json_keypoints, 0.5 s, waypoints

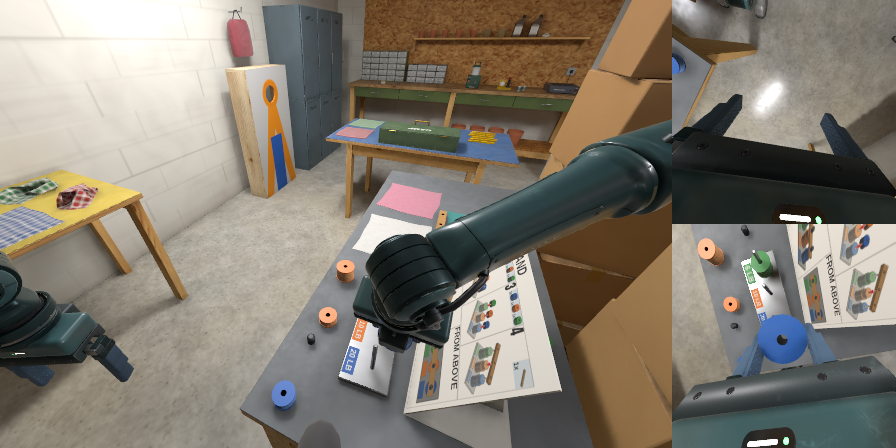R 344 -112 1046, 35 -17 -92, -45 -89 -1, 54. L 324 373 994, 0 0 -100, 0 100 0, 110. Base. Head -3 35. Camera 117 -5 1410, 81 -4 -58, -5 -100 0
{"right": {"points": [302.9, -91.8, 1157.2, 360.9, -79.0, 1046.6, 327.9, -144.8, 1046.2]}, "left": {"points": [323.5, 373.0, 1113.9, 323.5, 438.0, 993.9, 323.7, 308.0, 993.9]}, "base": [0.0, 0.0, 0.000], "head": [-0.051, 0.619]}

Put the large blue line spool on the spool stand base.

{"right": {"points": [307.3, -57.9, 1070.0, 363.3, -47.3, 958.9, 332.5, -108.8, 958.7]}, "left": {"points": [323.5, 372.9, 1113.9, 323.5, 437.8, 993.9, 323.7, 307.8, 994.0]}}
